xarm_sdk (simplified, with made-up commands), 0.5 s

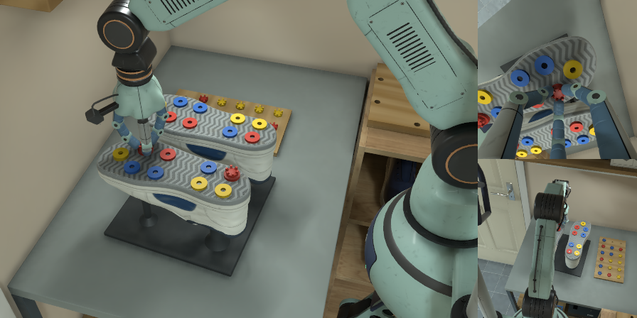R 529 50 210, 0 0 -100, 54 -84 0, 17, tips 0 -15 147, 16 7 146, -13 10 146. Base. Camera 144 714 895, 21 -69 -70, -95 -30 1
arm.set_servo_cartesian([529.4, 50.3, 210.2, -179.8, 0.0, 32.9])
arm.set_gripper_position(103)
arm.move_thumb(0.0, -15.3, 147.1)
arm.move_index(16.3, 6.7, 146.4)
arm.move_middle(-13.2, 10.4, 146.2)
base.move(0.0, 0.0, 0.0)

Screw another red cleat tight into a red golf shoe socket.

arm.set_servo_cartesian([533.1, 28.0, 240.6, -179.8, 0.0, 39.8])
arm.set_gripper_position(191)
arm.move_thumb(0.0, -24.2, 146.2)
arm.move_index(20.1, 11.1, 146.5)
arm.move_middle(-19.4, 12.3, 146.3)
base.move(0.1, 0.0, 0.0)
